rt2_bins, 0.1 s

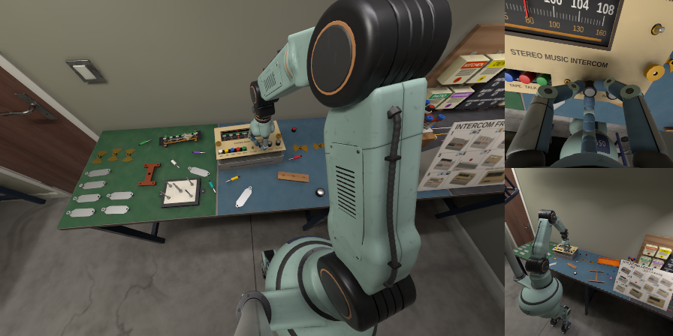R 484 127 133, -1 0 -100, -29 -96 0, 17, tips 0 -15 146, 15 9 146, -14 9 146. Base. Head -5 60. Camera 35 204 713, 50 -4 -87, -9 -100 0

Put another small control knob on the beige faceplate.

0 128 128 128 128 128 128 217 128 126 128 130 129 128 126 130 128 128 128 128 128 128
